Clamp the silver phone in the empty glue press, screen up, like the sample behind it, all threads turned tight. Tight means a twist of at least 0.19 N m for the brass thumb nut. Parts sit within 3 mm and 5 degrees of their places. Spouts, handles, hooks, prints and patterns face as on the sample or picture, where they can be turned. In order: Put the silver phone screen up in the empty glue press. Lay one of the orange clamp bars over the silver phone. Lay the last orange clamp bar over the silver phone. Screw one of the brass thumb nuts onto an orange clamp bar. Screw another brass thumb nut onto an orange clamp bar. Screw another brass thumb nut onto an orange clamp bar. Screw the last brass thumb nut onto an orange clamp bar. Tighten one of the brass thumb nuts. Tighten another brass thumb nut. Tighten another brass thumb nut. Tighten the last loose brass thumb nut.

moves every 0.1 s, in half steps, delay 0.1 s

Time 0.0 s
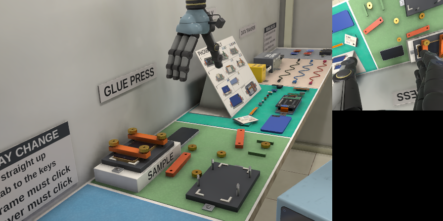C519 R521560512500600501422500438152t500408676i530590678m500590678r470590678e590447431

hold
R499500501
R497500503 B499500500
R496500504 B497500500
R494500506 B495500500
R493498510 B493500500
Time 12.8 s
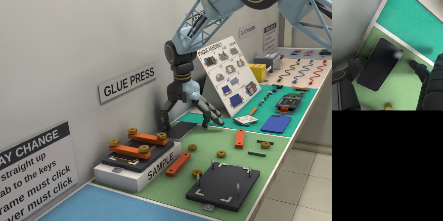C519 R510615538503599517600498498110t500435676i530622659m500568679r470622659e549497431

Rt500506501
Rt500503501m500499500
Rt500500501
Rt500498500
R501500499t500497499
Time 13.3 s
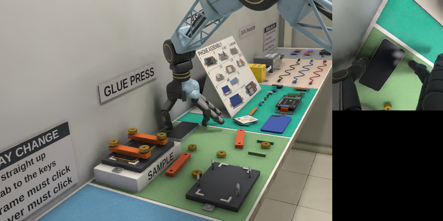C519 R510615538504598517600496498103t500440677i530622659m500566678r470622659e549497431

R507500496t500496499
R514500491t500495499
Rt500495499
R506498497
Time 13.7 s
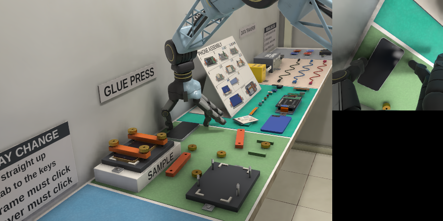C519 R512615537504598517600496498109t500434676i530622659m500566678r470622659e550496430

Rt500498500
Rt500499500
R499498499499504501500t500503500i500502498m500499500r500502498
R493486496494518503500t500507500m500495500
R489470492490534507500t500510500m500492500
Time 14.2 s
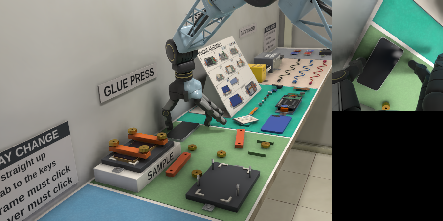C519 R511615537504599517600497497110t500433676i530622659m500566678r470622659e550496430

R481456488485552510500t500510500i500503497m500490500r500503497
R479452485482560510500m500489500
R481464488482552507500t500505500m500489500
R489478492487536504500t500505500m500488500
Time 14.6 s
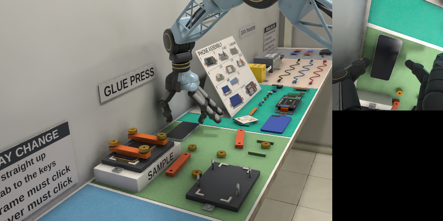C519 R508607534502600506594501466089t500443676i530621660m500555678r470621660e549497431

R496492496492518503500t500506500m500489500
R499498499t500507500m500495500
Rt500509500m500496500
Rt500503500m500495499
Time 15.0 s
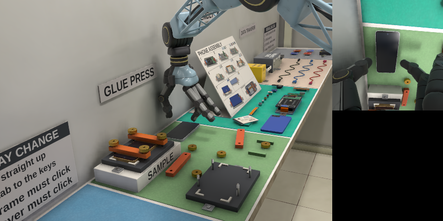C519 R507604533500600500587500450071t500448676i530621660m500543678r470621660e550498433

Rt500511499i500501499m500479496r500501499
R500502500t500502500i500504496m500499500r500504496
R500514500t500502500i500504496m500502501r500504496
R500528500t500500501m500510502
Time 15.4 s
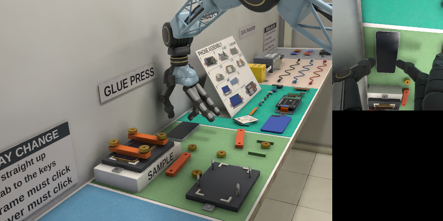C519 R507604533500600500587500451051t500457676i530620661m500531676r470620661e550498433

R501538499t500501500i500505496r500505496
R501538499t500501500
R500532497
R500528500
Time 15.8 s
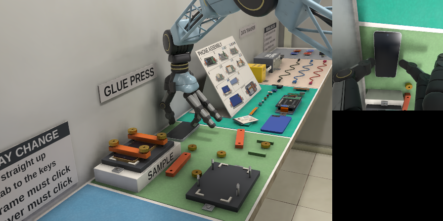C519 R507611533500600500587500451060t500457676i530623658m500540678r470623659e549501434

R500516500
hold
hold
R500502500
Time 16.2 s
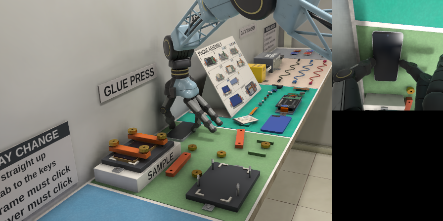C519 R507614533500600500587500451060t500457676i530625657m500541678r470625657e548502435

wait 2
Rt500503500m500497500
Rt500507500m500493500
Rt500510500m500490500
Rt500504500m500498500
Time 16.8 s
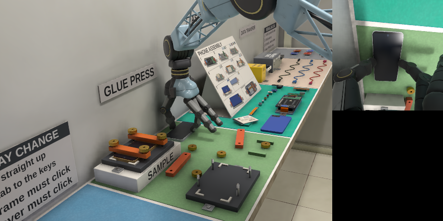C519 R507614533500600500587500451052t500461676i530625657m500536678r470625657e548502435

Rt500506499i500498502m500490498r500498502
Rt500511497i500494505m500481495r500494505
Rt500515496i500493506m500475493r500492506
Ri500493506r500493506
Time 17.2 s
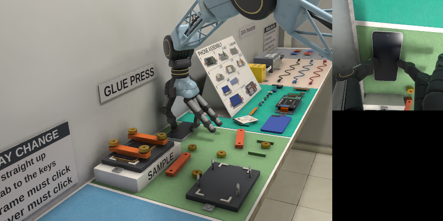C519 R507614533500600500587500451048t500463676i530620661m500534678r470619662e548502435

Ri500492506r500492506
Ri500492506r500492506
Ri500492506r500492506
Ri500492505r500492505
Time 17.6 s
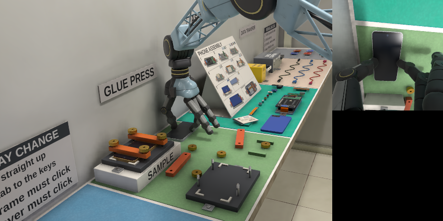C519 R507614533500600500587500451047t500463676i530612667m500534678r470611668e548502435

hold
R500502500i500498501r500498501
R500500500i500496502r500496502
R499488499500498500500
R500466497500496500500i500495502r500496502
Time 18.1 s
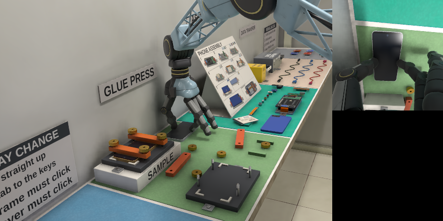C519 R507614533500600500587500451047t500463676i530605672m500534678r470605672e548502435

R503436486500484500500i500496502r500496502
R509410462501462501500i500495502r500496502
R515408436500438500500i500495502
R520430413500418500500
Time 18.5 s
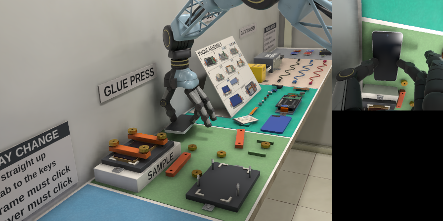C519 R507604529500600500593500462047t500463676i530599674m500534678r470599675e551494430

R521462404499406499500i500497501r500498501
R523484396499400499500
R523490396499400499500
R524496395497398500500e563436461
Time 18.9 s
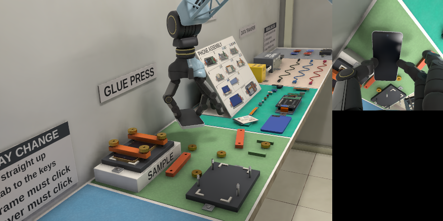C519 R512594510500600501597500524047t500463676i530595676m500534678r470597676e561476419

R524496395497398500500e565440465
R524496395497398500500
R523496396497400500500
R523498394497398500500
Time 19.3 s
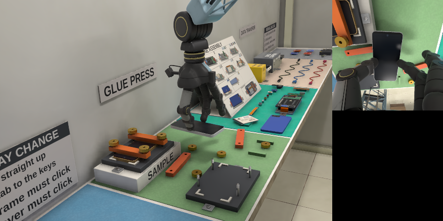C519 R517594489500600501556500583047t500463676i530594676m500534678r470597676e574463411

R524498395499398501500
R524496395500398500500
R523498396499400499500
R523500396497400500500
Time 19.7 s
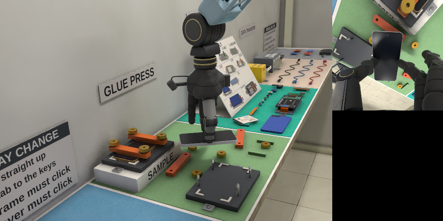C519 R521594468500600501487499599047t500463676i530594676m500534678r470597676e586455402

R523506402497404500500
R523512413497414500500
R516520429499432499500
R511524455499456499500
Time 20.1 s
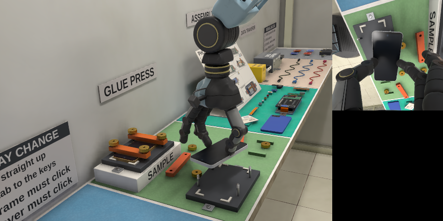C519 R526596448500600501427499569047t500463676i530594676m500534678r470597676e594450396

R507522476499478499500
R503514491497492500500
hold
hold
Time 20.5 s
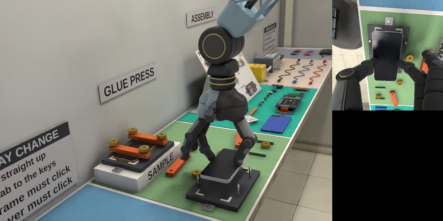C519 R527600441500600500414500551047t500463676i530594676m500534678r470597676e594450395

hold
R497518500
R497538500503502500500
R499548499
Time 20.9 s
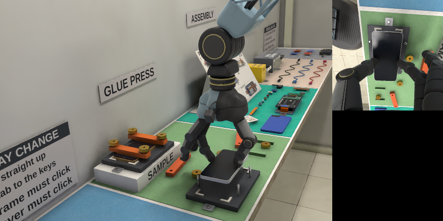C519 R527601441500600500414500551047t500463676i530594676m500534678r470597676e594450396

R499540499
R500528497
R500518500
R501508499
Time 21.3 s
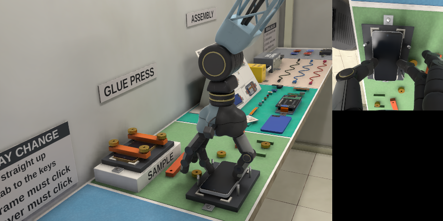C519 R527610441500600501415500552047t500463676i530594676m500534678r470597676e588453400

hold
hold
R500500500t500513497i500503499m500479494r500502499
R500498500t500505499i500513493m500490497r500513493
Rt500496500i500524485m500502499r500517490
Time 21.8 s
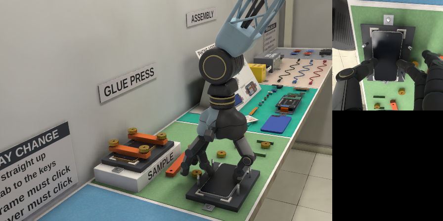C519 R527611441500600501415499552047t500463676i530595676m500534678r470597676e588453400

Rt500493500i500521487m500507500r500522484
Rt500492500i500514490m500508500r500517487
R499494501t500499500i500508494m500502500
R496476504500508500500t500498500i500506495m500502500
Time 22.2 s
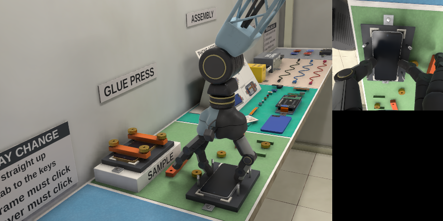C519 R527611441500600501415499552057t500459676i530618662m500539678r470620661e588453400

R492458511500522500500t500496500m500504500r500501499
R479456524500550500500t500492500m500508500
R467466540500578500500t500489500m500510500
R457482550500594500500t500488500m500511500
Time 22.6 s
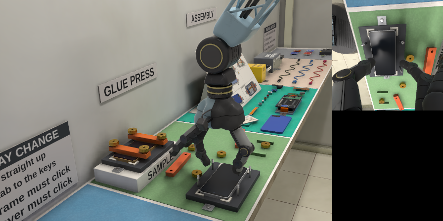C519 R525604443500600501425499566065t500455676i530624657m500543678r470624658e590452398

R455492552500598500500t500488500m500512500r500502498
R455500552500600500500t500488500m500512500
R453500554500600500500t500488500m500512500
R444500563500598500500t500488500m500511500r500503497
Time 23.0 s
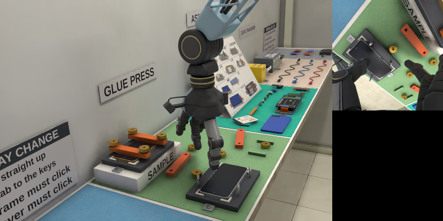C519 R515602455500600500493500600096t500440676i530624657m500559678r470623659e578457399

R437504570500592500500t500487500m500511500
R440518567503560500500t500487500m500511500
R453530557503526500500t500490500m500511500
R469536534501506501500t500491500m500509500
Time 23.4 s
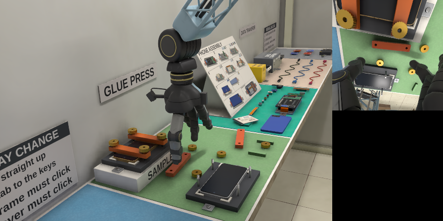C519 R504603467501600499543500590121t500427676i530624657m500571678r470622659e568464403

R489534517t500493500
R499522501
hold
hold
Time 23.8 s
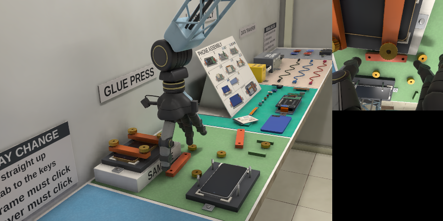C519 R500609471500600500546500589139t500418676i530624657m500580678r470622659e562469407

hold
R499514501t500499500m500502500
R496530501t500498500m500503500
R496538501
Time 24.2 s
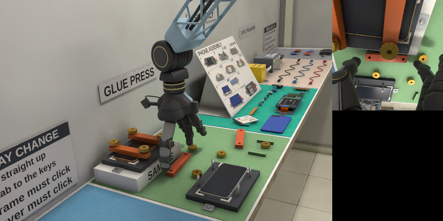C519 R500610471500600500545500589141t500417676i530624657m500581678r470622659e562469407

R499532501
R501518499
hold
hold
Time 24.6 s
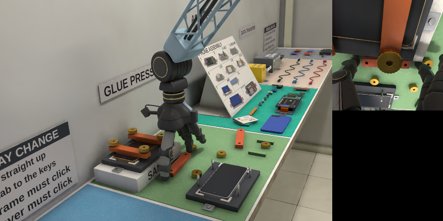C519 R499616472500600500545500589145t500415676i530624657m500584678r470622659e559472409

hold
R501502501
Rt500503500m500499500r500502498
R500502500t500506500m500495500
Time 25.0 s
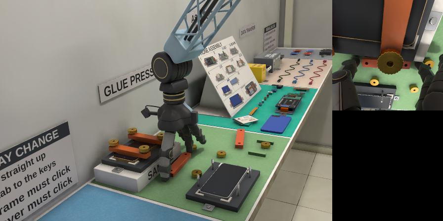C519 R499617472500600500545500589145t500415676i530624657m500583678r470622659e559472409

Rt500509500m500492500
Rt500510500m500490500
Rt500509500m500489500
Rm500495500
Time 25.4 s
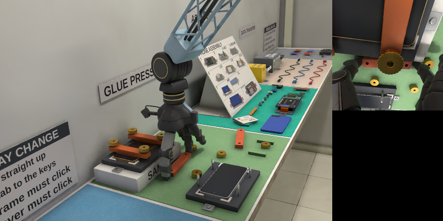C519 R499617471500600500545500589129t500423676i530624657m500576678r470621660e559472409

Rt500503500m500499500
Rt500497501i500499501m500494502
Rt500501501i500495504m500488502r500499501
Rt500505502i500493506m500483502r500495504
Ri500492506m500485502r500492506
Rt500509501i500492506m500484501r500491506
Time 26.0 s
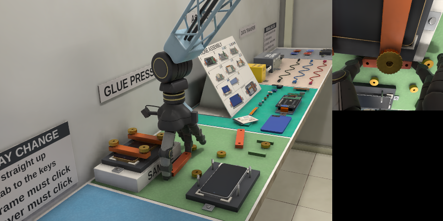C519 R499616472500600500545499589124t500424677i530620661m500571678r470619662e559472409

Ri500492506r500492506
Rt500509501i500492505m500484501r500492505
Ri500492505r500492505
R501498499i500492505r500496503
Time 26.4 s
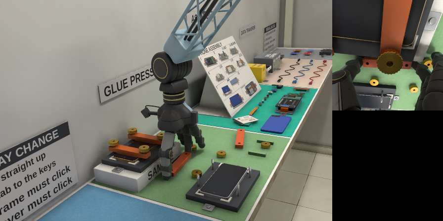C519 R499617472500600501546499589123t500425676i530610668m500571678r470609669e559472409

R503478497499496501500i500492505r500495503
R510452493499486501500i500492504r500497501
R534430480500458500500i500492504r500501499
R558426464500428500500i500494503r500499500
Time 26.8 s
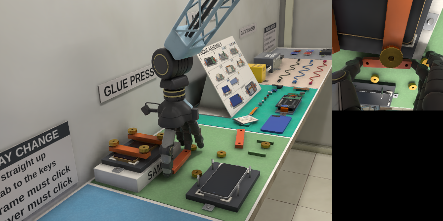C519 R500612471500600500542500591123t500425676i530601674m500571678r470602674e562470408

R572446455500410500500r500496502
R576470451497404500500
R573490451499404499500
R572496452499406499500r500497501
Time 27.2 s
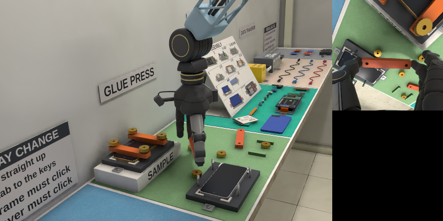C519 R513602462500600501485499599123t500424676i530595676m500570678r470600674e579458404

R570500454499412499500
R565504460497418500500
R555508467497432500500r500498501
R539512477499452499500
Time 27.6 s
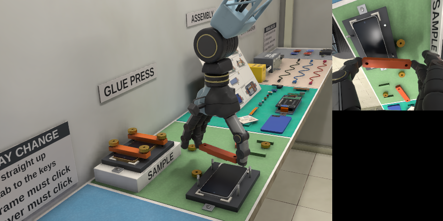C519 R527602453499600500429499571123t500424676i530595676m500570678r470596676e591452401

R521512487499472499500
R507508493
hold
R500498500
